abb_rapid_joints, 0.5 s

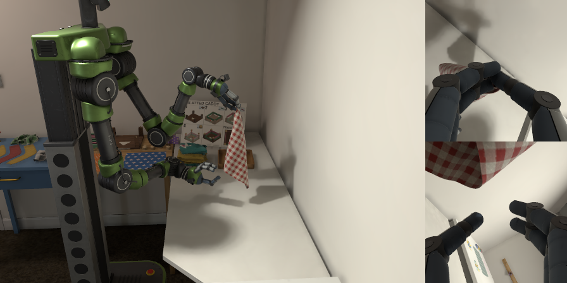R joints -53 0 82 -73 -77 106, 507 -39 184, 78 -52 36, -41 2 91, 31, tips 0 -24 146, 12 24 147, -12 24 147. L joints -21 24 132 11 -81 140, 610 36 473, 72 -1 -70, 42 -79 44, 0, tips 0 3 142, 12 -4 145, -12 -7 145. Torso joints 666. Base. Camera 427 -1431 914, 5 92 -38, 100 -5 0
T_ROB_R: MoveAbsJ [-53.3,0.2,81.8,-73.3,-76.8,106.5], vmax, fine, tool0;
T_ROB_R: g_MoveTo 30.8;
T_ROB_R: Set_thumb [0.0,-24.2,145.6];
T_ROB_R: Set_index [11.5,23.8,146.9];
T_ROB_R: Set_middle [-11.5,23.8,146.9];
T_ROB_L: MoveAbsJ [-20.8,24.0,132.0,11.0,-81.0,139.6], vmax, fine, tool0;
T_ROB_L: g_MoveTo 0.0;
T_ROB_L: Set_thumb [0.0,2.6,142.5];
T_ROB_L: Set_index [11.5,-3.6,144.7];
T_ROB_L: Set_middle [-11.5,-7.3,145.4];
Set_torso [666.0];
Set_base [0.0,0.0,0.0];

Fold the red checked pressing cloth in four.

T_ROB_R: MoveAbsJ [-55.6,1.9,74.1,-86.3,-69.0,105.6], vmax, fine, tool0;
T_ROB_R: g_MoveTo 30.6;
T_ROB_R: Set_thumb [0.0,-24.0,145.7];
T_ROB_R: Set_index [11.5,23.7,146.9];
T_ROB_R: Set_middle [-11.5,24.3,146.8];
T_ROB_L: Set_thumb [0.0,-3.6,139.2];
T_ROB_L: Set_index [11.5,1.4,142.5];
T_ROB_L: Set_middle [-11.5,0.3,141.9];
